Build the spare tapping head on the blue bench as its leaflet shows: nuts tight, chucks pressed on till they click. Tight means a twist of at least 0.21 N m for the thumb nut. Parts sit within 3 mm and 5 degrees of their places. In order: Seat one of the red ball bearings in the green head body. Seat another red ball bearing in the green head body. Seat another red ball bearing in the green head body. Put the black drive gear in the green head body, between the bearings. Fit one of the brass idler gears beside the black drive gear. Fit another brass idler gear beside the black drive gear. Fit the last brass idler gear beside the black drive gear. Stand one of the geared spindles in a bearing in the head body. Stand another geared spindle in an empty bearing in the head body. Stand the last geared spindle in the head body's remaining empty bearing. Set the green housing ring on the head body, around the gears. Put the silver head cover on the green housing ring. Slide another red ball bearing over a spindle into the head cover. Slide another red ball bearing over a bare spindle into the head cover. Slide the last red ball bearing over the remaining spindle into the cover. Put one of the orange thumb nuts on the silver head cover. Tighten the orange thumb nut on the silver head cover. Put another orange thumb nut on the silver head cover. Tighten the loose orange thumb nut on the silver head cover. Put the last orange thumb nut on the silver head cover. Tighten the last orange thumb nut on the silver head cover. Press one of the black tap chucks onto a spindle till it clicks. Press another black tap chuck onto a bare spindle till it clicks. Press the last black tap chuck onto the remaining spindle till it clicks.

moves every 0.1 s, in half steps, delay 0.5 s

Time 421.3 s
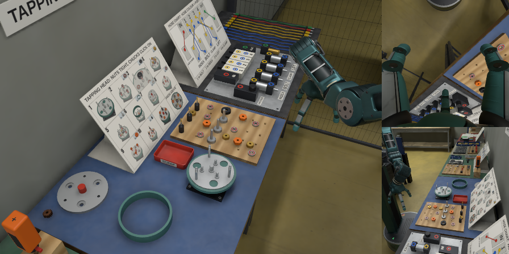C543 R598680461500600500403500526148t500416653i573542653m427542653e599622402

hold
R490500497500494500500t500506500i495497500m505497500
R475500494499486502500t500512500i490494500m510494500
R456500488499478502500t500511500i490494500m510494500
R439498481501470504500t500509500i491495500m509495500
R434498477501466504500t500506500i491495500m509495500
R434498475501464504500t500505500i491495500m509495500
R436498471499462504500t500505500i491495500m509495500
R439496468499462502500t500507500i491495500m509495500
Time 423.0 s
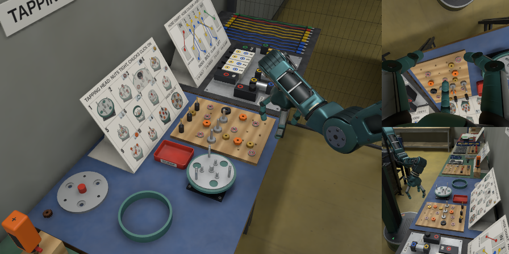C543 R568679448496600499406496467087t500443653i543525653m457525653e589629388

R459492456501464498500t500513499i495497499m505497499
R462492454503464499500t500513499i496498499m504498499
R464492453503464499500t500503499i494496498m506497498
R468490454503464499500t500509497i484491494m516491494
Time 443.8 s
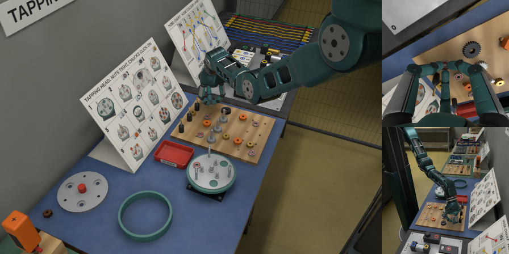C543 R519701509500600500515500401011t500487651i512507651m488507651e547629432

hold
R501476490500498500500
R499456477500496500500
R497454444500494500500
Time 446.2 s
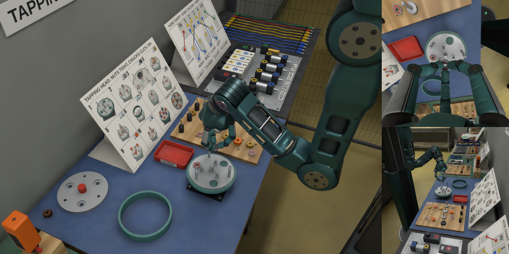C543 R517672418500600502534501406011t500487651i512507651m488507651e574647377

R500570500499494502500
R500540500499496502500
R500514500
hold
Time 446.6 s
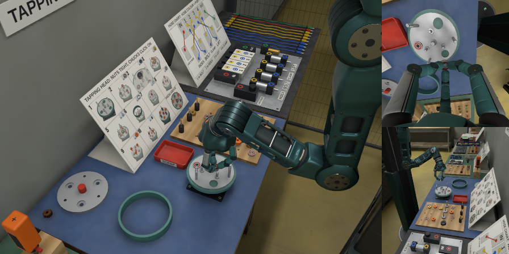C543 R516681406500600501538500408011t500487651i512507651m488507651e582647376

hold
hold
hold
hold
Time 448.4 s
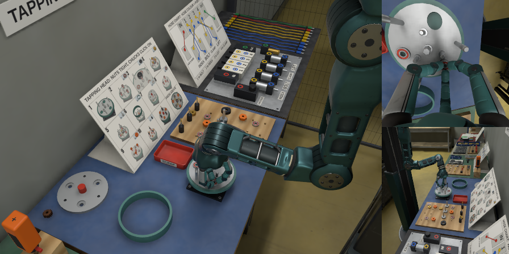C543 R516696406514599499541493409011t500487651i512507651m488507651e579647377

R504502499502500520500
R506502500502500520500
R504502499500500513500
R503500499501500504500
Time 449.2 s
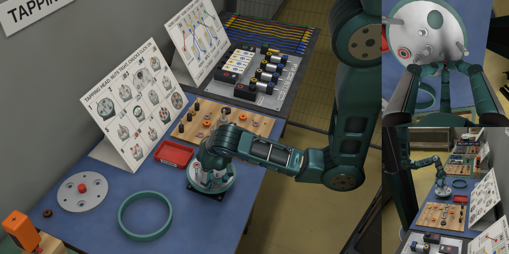C543 R516697406502600500542499409011t500487651i512507651m488507651e586646375

R500500500t500504498i493496495m507496496
Rt500495500i502501499m498501499
Rt500489502i509505502m491505502
Rt500488502i510506502m490506502
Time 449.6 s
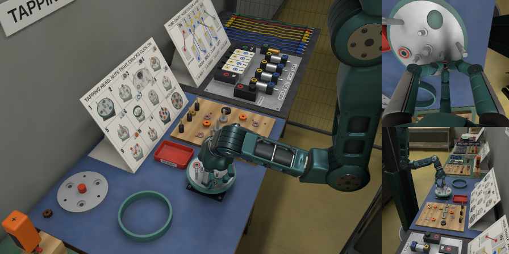C543 R516697406500600500542500409011t500487651i512507651m488507651e587646374

Rt500493502
Ri503502501
hold
hold
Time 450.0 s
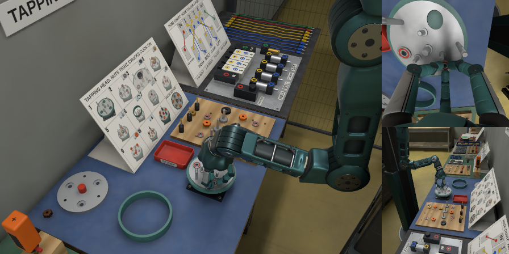C543 R516697406500600500542500409012t500486650i512507650m488507650e587646374

hold
R500476500500510500500
R500450500500518500500t500499500i501500500
R499424502500522500500
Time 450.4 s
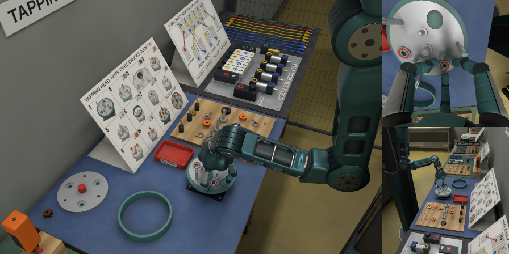C543 R516697406500600500542500409034t500475653i522513653m478513652e587646374

R503410505500522500500
R512426521501522498500
R523456539499522497500
R535488563499522497500
R546514580500522500500
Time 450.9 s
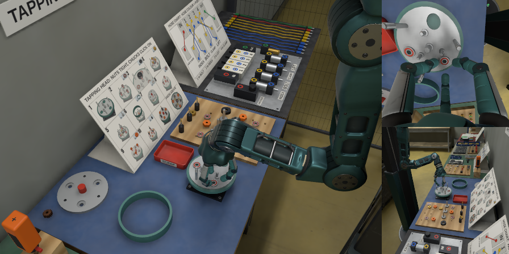C543 R516690406500600500534500406034t500475653i522513653m478513652e586646375

R552526588500522500500
R553530590501522498500
R551530590503522499500
R549530589503522499500
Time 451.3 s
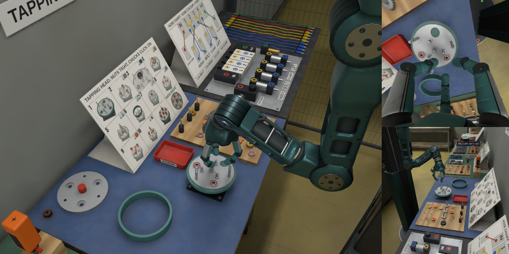C543 R519676412500600500517500402035t500474653i522513653m478513652e579647376

R549530589503522499500
R551532590503522499500
R551530590503522499500
R551530590503520499500
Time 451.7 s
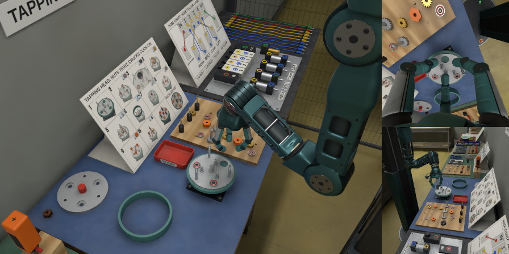C543 R530682430500600499501499400035t500474653i522513653m478513652e577647373

R551530590503520499500
R551530590502522501500
R551530592503522499500
R548530587503522499500
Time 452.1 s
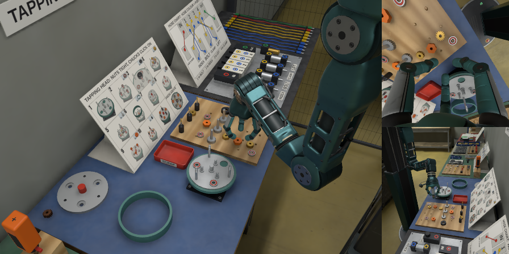C543 R541688449500600499484499401035t500474653i522513653m478513652e571648377

R538528571503522499500
R528526551503520499500
R514516528503512499500
R504506508
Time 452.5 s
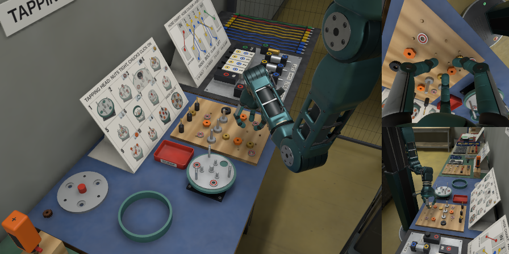C543 R553695469499600499469499405035t500474653i522513653m478513652e567647388

hold
hold
hold
hold
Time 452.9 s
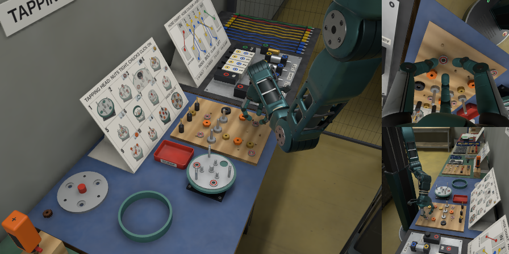C543 R560700482500600499455499411035t500474653i522513653m478513652e565644401

R499508502
R497518501
R498524499
R498526499
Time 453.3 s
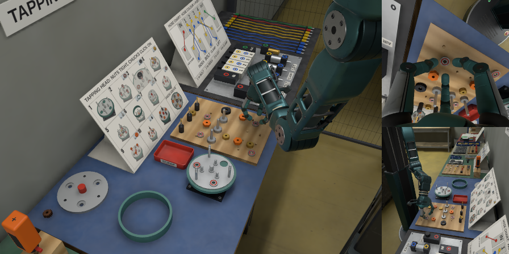C543 R560701483500600500454500411035t500474653i522513653m478513652e565644402

R500520500
R500512500
hold
R500502500
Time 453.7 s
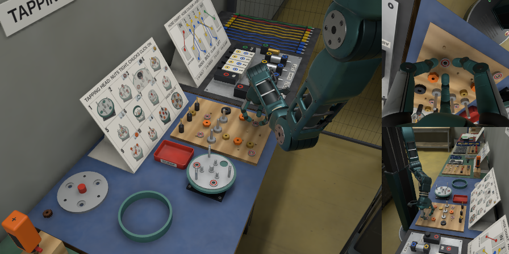C543 R560703483500600500454500411035t500474653i522513653m478513652e565644402

Rt500504499i497498499m502499500
Rt500506499i495497499m504498500
Rt500505500i495497500
Rt500504500i496498500m504498500
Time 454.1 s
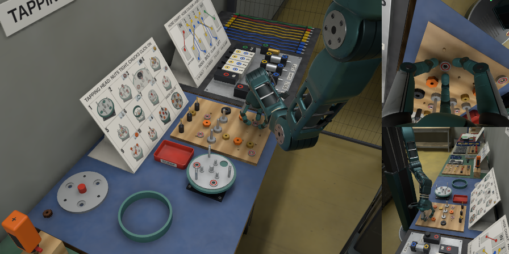C543 R560707483500600500454500411035t500474653i522513653m478513652e565644403

Rt500504500i496498500m504498500
Rt500505500i495497500m504498500
Rt500499500i499500500m502499500
Rt500504498i494496497m506497497
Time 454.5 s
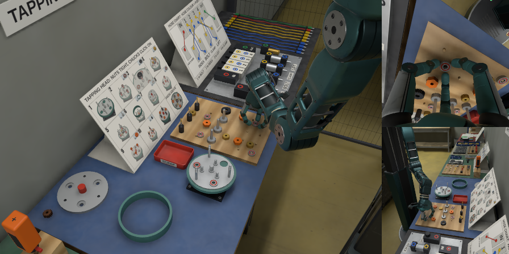C543 R560707483500600500454500411028t500479652i519511652m480511652e565644403

Rt500509495i488493493m512493493
Rt500512494i485491491m515491491
Rt500506497i491495495m507496496
Rt500501500i496498498m503498499
Rt500502499i495497497m504497498
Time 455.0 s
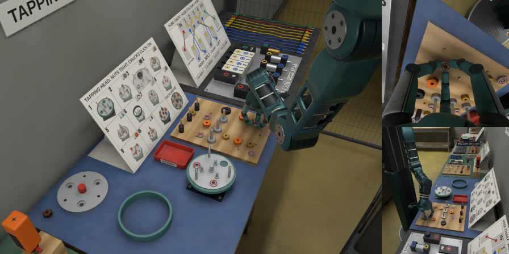C543 R560707483500600500454500411022t500481653i516509653m483510653e565644403

Rt500503499i494497497m506497497
Rt500504498i493496496m507496496
R501500498t500505498i492495496m508496496
R498480493500488500500t500506498i491495495m509495496
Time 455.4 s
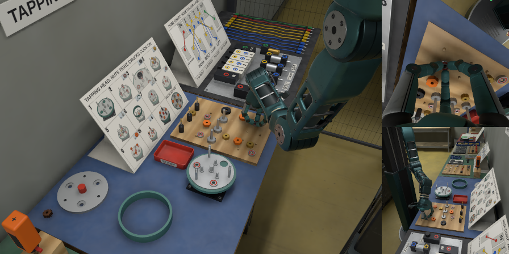C543 R560706483500600500454500411011t500486650i512507650m488507650e565644403

R490458484500472500500t500506497m509495495
R475450461500466500500
R458456432500466500500i490494494m510494494
R449464415500466500500t500508496i488493493m511493493
R445472409497466501500
R445476409497466501500
R445478409497466501500
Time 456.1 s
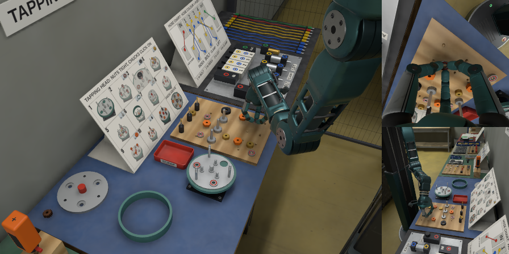C543 R559701480500600500466501406011t500486650i512507651m488507650e566645400

R445478407499468502500
R444478407499468502500
R444476407498466499500
R445478409498466499500
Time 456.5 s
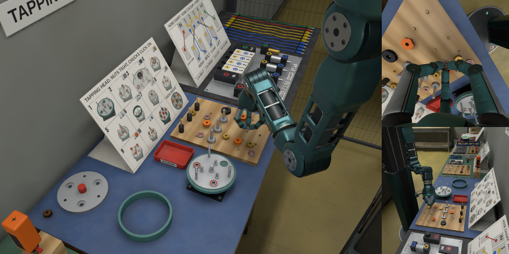C543 R548693462500600500491501400011t500486650i512507651m488507650e568647385

R450492419497466501500
R458510434497466501500
R475534461497466501500
R489546482497470501500
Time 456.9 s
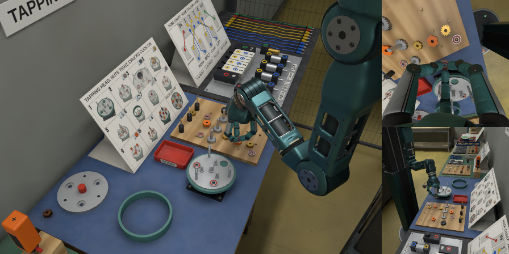C543 R536688442500600501516501401011t500486650i512507651m488507650e574647373

R498534493499482502500
R498512499499494502500
hold
hold
